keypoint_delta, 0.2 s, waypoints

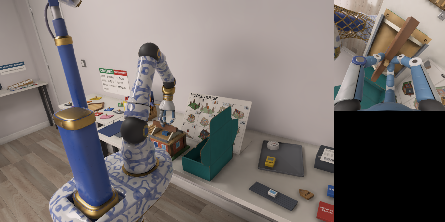R -68 586 1216, -19 96 -20, 63 27 72, 10, tips 0 -19 146, 7 8 142, -6 8 142. Base. Camera 1548, -4 38 92, 99 10 0

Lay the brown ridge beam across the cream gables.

R501502502507503508495498493t500516492i492491494m508491494 B500500500
